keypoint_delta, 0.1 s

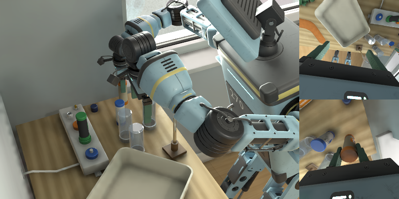R -134 1068 1395, -1 100 0, -19 0 98, 41. L -36 774 912, 0 100 0, -33 0 95, 110. Base. Camera 1201, -1 63 77, 100 1 0

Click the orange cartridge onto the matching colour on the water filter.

R477466479499500510503500490 L499501499501500501501500501
